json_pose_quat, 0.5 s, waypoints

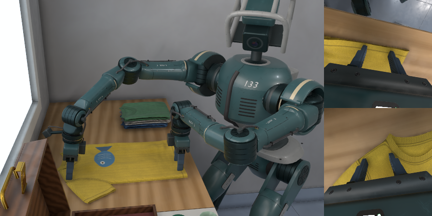R 638 -262 15, 12 -6 -99, -51 -86 -1, 54. L 304 -77 17, 1 -2 -100, 52 85 -1, 54. Base. Camera 1071 750 716, -58 -71 -40, -78 63 2
{"right": {"position": [0.638, -0.262, 0.015], "rotation": [0.014, 0.963, -0.262, 0.067], "gripper": 0.054}, "left": {"position": [0.304, -0.077, 0.017], "rotation": [0.008, 0.270, 0.963, -0.008], "gripper": 0.054}, "base": [0.000, 0.000, 0.000]}

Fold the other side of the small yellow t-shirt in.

{"right": {"position": [0.638, -0.263, 0.011], "rotation": [0.014, 0.963, -0.262, 0.066]}, "left": {"position": [0.304, -0.077, 0.011]}}
